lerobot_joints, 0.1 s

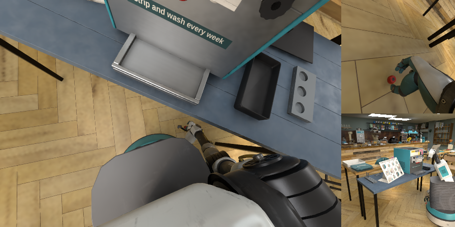R joints 13 14 51 137 21 -83, 251 -342 43, -4 6 -100, 61 -79 -7, 44, tips 15 18 124, 24 76 125, 6 76 125, -10 40 66, -22 39 59. Torso joints 18. Base. Head -20 52. Camera 281 -28 1010, 13 -21 -97, -30 -94 16
{"j1.pos": 12.7, "j2.pos": 14.3, "j3.pos": 50.6, "j4.pos": 137.2, "j5.pos": 20.7, "j6.pos": -82.9, "grip.pos": 45, "thumb_x.pos": 15.0, "thumb_y.pos": 17.6, "thumb_z.pos": 124.4, "index_x.pos": 23.7, "index_y.pos": 76.0, "index_z.pos": 125.3, "middle_x.pos": 6.4, "middle_y.pos": 76.4, "middle_z.pos": 125.0, "ring_x.pos": -9.8, "ring_y.pos": 40.2, "ring_z.pos": 66.3, "little_x.pos": -21.6, "little_y.pos": 39.1, "little_z.pos": 59.2, "t1.pos": 18.2, "forward.pos": 0.0, "left.pos": 0.0, "turn_left.pos": 0.0, "pan.pos": -20.0, "tilt.pos": 51.7}

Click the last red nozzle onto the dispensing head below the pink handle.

{"j1.pos": 13.0, "j2.pos": 14.4, "j3.pos": 50.0, "j4.pos": 138.2, "j5.pos": 20.2, "j6.pos": -83.6, "grip.pos": 45, "thumb_x.pos": 14.5, "thumb_y.pos": 17.6, "thumb_z.pos": 124.3, "index_x.pos": 23.7, "index_y.pos": 76.1, "index_z.pos": 125.2, "middle_x.pos": 5.9, "middle_y.pos": 76.1, "middle_z.pos": 125.1, "ring_x.pos": -9.8, "ring_y.pos": 40.3, "ring_z.pos": 66.4, "little_x.pos": -21.4, "little_y.pos": 39.1, "little_z.pos": 59.2, "t1.pos": 18.2, "forward.pos": 0.0, "left.pos": -0.1, "turn_left.pos": 0.0, "pan.pos": -20.0, "tilt.pos": 51.7}
